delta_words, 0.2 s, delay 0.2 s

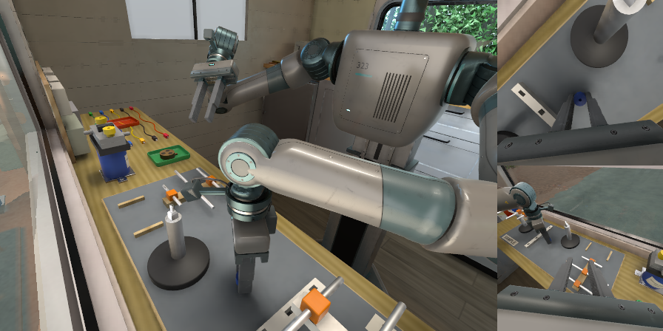R -116 207 618, -18 66 -73, -91 18 38, 38. L 10 406 290, 0 100 0, -13 0 99, 29. Base. Camera 436, 2 49 87, 100 -5 0

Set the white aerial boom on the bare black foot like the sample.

R right 7 up 1 near 41 tipaway 2 cw 2 tipleft 3 L right 0 close 29 B500500500
